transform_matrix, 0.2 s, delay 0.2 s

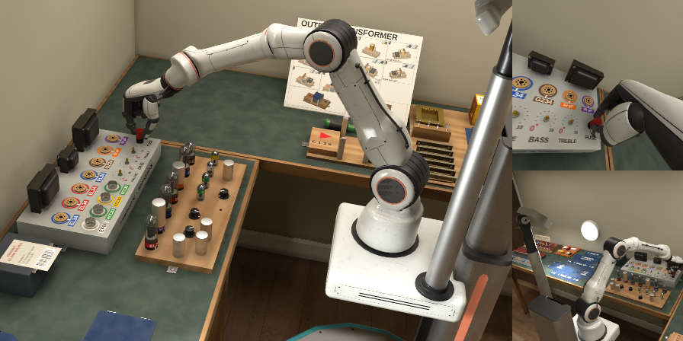R 778 -215 92, 5 1 -100, 93 -36 4, 3, tips 18 53 176, 23 90 178, 9 64 89, -14 61 80, -31 60 72. Base. Camera 232 1339 1152, 10 -81 -58, -98 -19 9
matrix: 0.356 0.933 0.050 0.778 0.934 -0.356 0.006 -0.215 0.024 0.044 -0.999 0.092; gripper: 0.003; thumb: 0.018 0.053 0.176; index: 0.023 0.090 0.178; middle: 0.009 0.064 0.089; ring: -0.014 0.061 0.080; little: -0.031 0.060 0.072
base: 0.000 0.000 0.000

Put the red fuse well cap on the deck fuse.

matrix: 0.627 0.778 0.039 0.779 0.779 -0.627 -0.020 -0.215 0.009 0.042 -0.999 0.092; gripper: 0.000; thumb: 0.020 0.067 0.171; index: 0.024 0.075 0.174; middle: 0.009 0.064 0.090; little: -0.030 0.059 0.073
base: 0.000 0.000 0.001
